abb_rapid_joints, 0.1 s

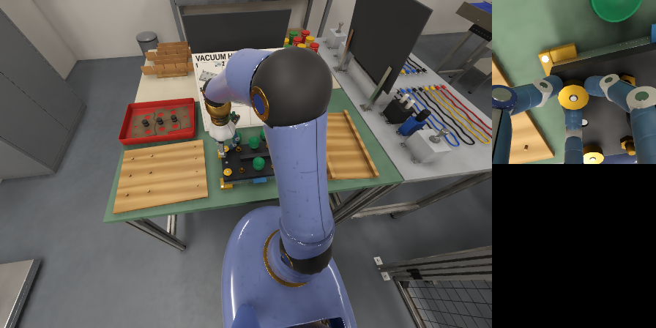R joints -23 20 -2 109 0 51 156, 455 154 61, 0 -1 -100, -70 -71 0, 27, tips 0 -21 147, 17 10 147, -20 11 147. Torso joints 445. Base. Head -9 57. Camera 9 141 635, 53 -8 -84, -15 -99 0
MoveAbsJ [-22.7,20.1,-1.6,109.0,0.3,50.8,155.5], vmax, fine, tool0;
g_MoveTo 26.5;
Set_thumb [0.0,-21.2,146.9];
Set_index [17.0,10.3,146.8];
Set_middle [-19.8,11.1,147.1];
Set_torso [444.7];
Set_base [0.0,0.0,0.0];
Set_head [-8.6,57.4];

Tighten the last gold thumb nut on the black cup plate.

MoveAbsJ [-18.6,20.0,3.3,109.1,-1.8,50.8,130.4], vmax, fine, tool0;
g_MoveTo 29.9;
Set_thumb [0.0,-23.7,145.9];
Set_index [19.0,11.3,145.8];
Set_middle [-22.3,12.6,146.1];
Set_base [0.0,-0.1,0.0];
Set_head [-8.5,57.2];
